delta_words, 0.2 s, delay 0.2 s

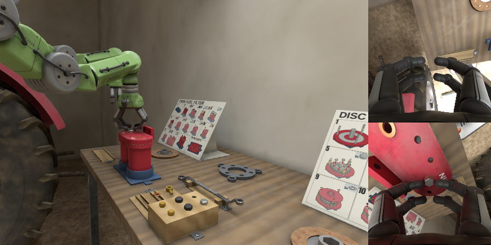R -205 153 856, 0 99 13, -100 -1 1, 20, tips 18 -18 131, 18 18 132, -18 14 130, -18 -14 130. L -367 77 1182, 0 100 -1, 33 0 -94, 15, tips 19 15 131, 18 -16 131, -18 -15 131, -18 16 131. Base. Camera 1109, 0 14 99, 100 -2 0

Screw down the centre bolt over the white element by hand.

R left 6 near 1 ccw 18 close 2t500501499i500499499m500503501r500497501 L right 0 open 1t500500500i500500500m500501500r500500500 B500500500
